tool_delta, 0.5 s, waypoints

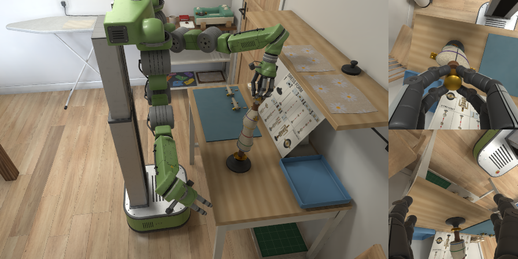R 1 928 628, 30 86 42, -75 -6 66, 126, tips 18 -74 147, 18 74 147, -18 74 147, -18 -74 147. L 290 681 995, -17 96 -24, -33 17 93, 7, tips 18 11 147, 18 -12 147, -18 -14 147, -18 13 147. Base. Camera 1049, 0 67 75, 100 -1 0

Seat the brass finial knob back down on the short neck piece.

R500500500i500500500m500500500r500500500 L500500500500500500493t500488493i500521489m500523490r500478490 B500500500
